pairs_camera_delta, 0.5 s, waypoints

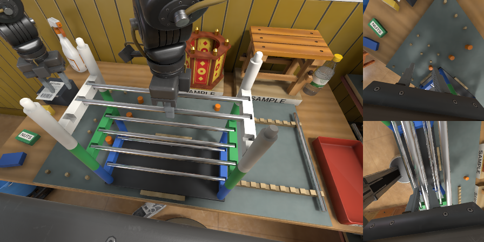R -26 -30 429, 1 58 81, 14 -81 58, 20. L -431 -121 622, 0 58 81, 93 -29 21, 44. Base. Head 9 54. Camera 717, 0 -58 -81

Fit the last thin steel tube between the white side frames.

R: position x=+67 y=-42 z=-57 rotation rx=+0.1 ry=+6.2 rz=+8.8 | L: position x=+0 y=+0 z=+0
